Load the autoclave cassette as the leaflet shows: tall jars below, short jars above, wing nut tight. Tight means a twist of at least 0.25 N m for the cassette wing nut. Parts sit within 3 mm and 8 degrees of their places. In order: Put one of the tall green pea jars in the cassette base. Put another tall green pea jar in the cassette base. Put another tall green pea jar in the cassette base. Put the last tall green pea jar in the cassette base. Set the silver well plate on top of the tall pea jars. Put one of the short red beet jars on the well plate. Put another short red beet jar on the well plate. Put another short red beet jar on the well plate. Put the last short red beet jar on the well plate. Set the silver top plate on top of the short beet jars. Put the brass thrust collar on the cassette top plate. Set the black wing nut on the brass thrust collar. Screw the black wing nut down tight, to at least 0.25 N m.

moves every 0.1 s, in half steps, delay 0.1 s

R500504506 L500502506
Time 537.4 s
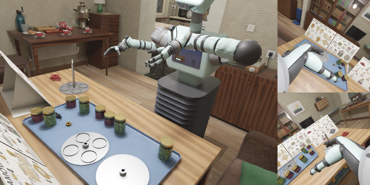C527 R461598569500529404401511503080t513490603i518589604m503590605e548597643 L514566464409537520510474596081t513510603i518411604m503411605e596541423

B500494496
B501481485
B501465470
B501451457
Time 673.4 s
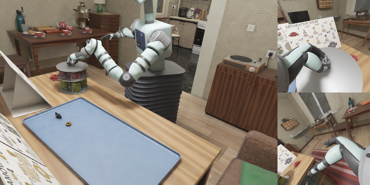C527 R432598683454529416415511551080t513490603i518589604m503590605e545596706 L401609546461579547579503561020t513476604i517444605m504444605e491613502

L502502500t501493498i500505498m500502499
Lt499500500i500501500m500501500
Lt500501500i500499500m500499500
Lt500502500i500498500m500498500
Lt500502500i500498500m500497500
Lt500503500i500497500m500497500
Lt500508500i500493500m500493500
Li500494500
Li500496500
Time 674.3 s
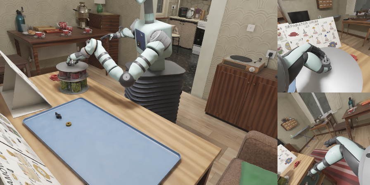C527 R432598683454529416415511551080t513490603i518589604m503590605e545596706 L401609546461579547579503561029t513481604i518439605m504439605e491613502

hold
hold
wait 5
L504502498
hold
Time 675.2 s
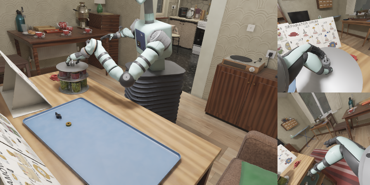C527 R432598683454529416415511551080t513490603i518589604m503590605e545596706 L401609546461579547579503561039t513486604i518435605m504435605e491613502

L504500498
hold
hold
L510492488
L516484478
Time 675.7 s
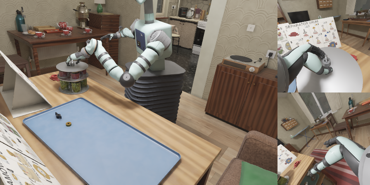C527 R432598683454529416415511551080t513490603i518589604m503590605e545596706 L401609546461579547579503561039t513486604i518435605m504435605e491613502

L524480462500498500500
L528478446500494500500e520486464
L530484430502490500500
L530490416502486500500
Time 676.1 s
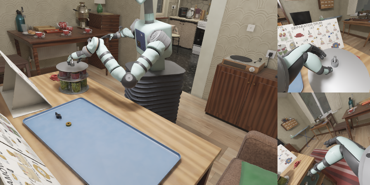C527 R432598683454529416415511551080t513490603i518589604m503590605e545596706 L406604538460579546578503563039t513486604i518435605m504435605e495611497

L528498406502482500500
L526504402502480502500
L526514402502480502500
L526524404502480500500
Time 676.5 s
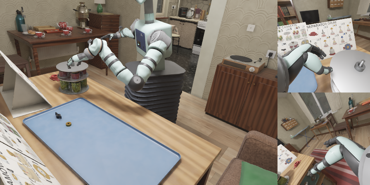C527 R432598683454529416415511551080t513490603i518589604m503590605e545596706 L411603518454578542569502572039t513486604i518435605m504435605e505611488

L526534406502480500500
L526544410500480502500
L526550412500482502500
L524552410502482502500
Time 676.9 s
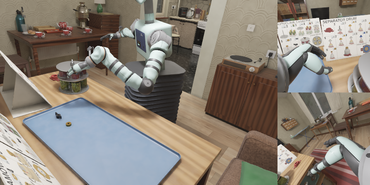C527 R432598683454529416415511551080t513490603i518589604m503590605e545596706 L416610497447577536558501581039t513486604i518435605m504435605e518613484

L524552412502480502500
L524550412500480502500
L524550412500482502500
L524552412500482500500
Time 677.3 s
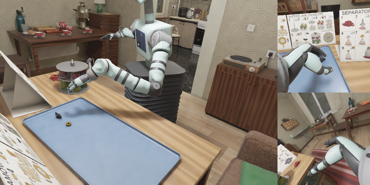C527 R432598683454529416415511551080t513490603i518589604m503590605e545596706 L421621477442576530546501589039t513486604i518435605m504435605e528615483

L524552412500480500500e522498496
L524550414500480502500e518498496
L524548416500482502500
L520546422500482502500
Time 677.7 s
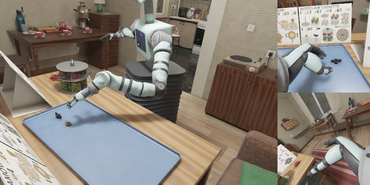C527 R432598683454529416415511551080t513490603i518589604m503590605e545596706 L426632457438575522534500594039t513486604i518435605m504435605e533615483

L516538438500486502500
L512528456500490502500
L508514476
L504504494500496500500
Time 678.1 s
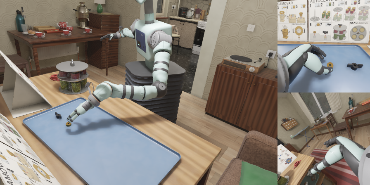C527 R432598683454529416415511551080t513490603i518589604m503590605e545596706 L430640443435574516524500597039t513486604i518435605m504435605e534615483

hold
hold
hold
L500502500
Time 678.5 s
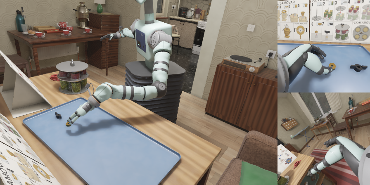C527 R432598683454529416415511551080t513490603i518589604m503590605e545596706 L430640442435574515522500597039t513486604i518435605m504435605e534616483

Lt500501500i500499500m500501500
Lt500506501i499493501m500508497
Lt500514501i497484501m500522483
Lt500520500i496479499m501527466
Lt500519498i496483497m502518466
Lm501508476
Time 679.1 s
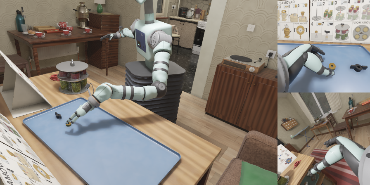C527 R432598683454529416415511551080t513490603i518589604m503590605e545596706 L430641442435574515522500597048t512499605i515420606m504456589e534616483

Lm500501489
Lm500501494
hold
L500502502t501495501i500506500
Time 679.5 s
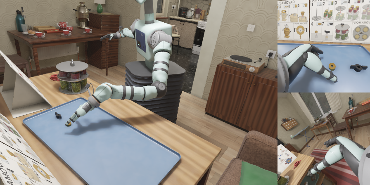C527 R432598683454529416415511551080t513490603i518589604m503590605e545596706 L430641442435574515522500597060t512510603i513414605m505463564e534616483

L498506502t500489501i500511500
L496512502t500487501i500512500
L494514502t500487500i500512500
L492514504t500488500i500513500
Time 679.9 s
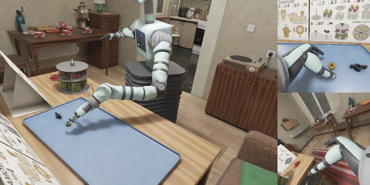C527 R432598683454529416415511551080t513490603i518589604m503590605e545596706 L429642442435574515522500597045t513501604i513424605m505463563e533616484

L492516504t500488500i500506500
L494516504t500495500i500505500
L494514502t500497500i500503500
L494516502t500498500
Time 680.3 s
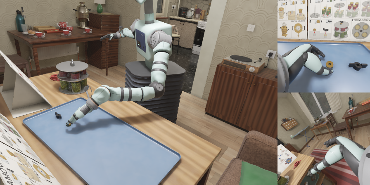C527 R432598683454529416415511551080t513490603i518589604m503590605e545596706 L427645443435574515522500597027t513488604i513434605m505463563e531617485

L492518504t500497500
L492518504t500499500
L492518502t500494499i500507499m500500499
L494514502t500499500i500501500m501500500
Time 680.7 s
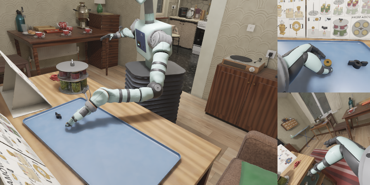C527 R432598683454529416415511551080t513490603i518589604m503590605e545596706 L425648443435574515522500597024t513486604i513436605m505463563e529618486

L498508502t500492499i500507499m500500499
Lt499500501i499497501m500500501
L500504500i499496501
Lt499503501
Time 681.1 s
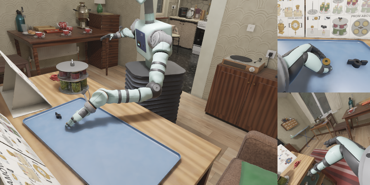C527 R432598683454529416415511551080t513490603i518589604m503590605e545596706 L424650443435574515522500597017t514482604i513441605m505464562e528618487

Lt499495500i500504500
hold
Lt499493500i500506500
Lt499494500i500506500
Lt499494500i500506500
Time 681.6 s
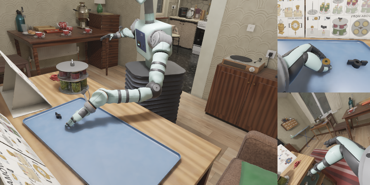C527 R432598683454529416415511551080t513490603i518589604m503590605e545596706 L424650443435574515522500597014t514479605i513442606m505464563e528618487

Lt499496499i500505499m500500499
Lt500491497i501509497m500500498
Lt500486495i502514495m500500497
L502500502
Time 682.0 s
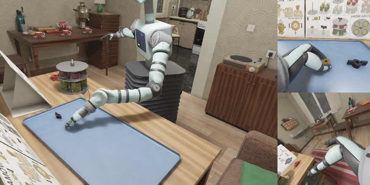C527 R432598683454529416415511551080t513490603i518589604m503590605e545596706 L424650443435574515522500597011t514477605i513444606m505464562e528618487

L502492504500502500500t500486496i501514496m500500497
L498478512498504500500t500488497i501512497m500500497
L494466526500506500500t501493498i501507498
L490454546500510500500t501494499i501506499m500500497e506490488
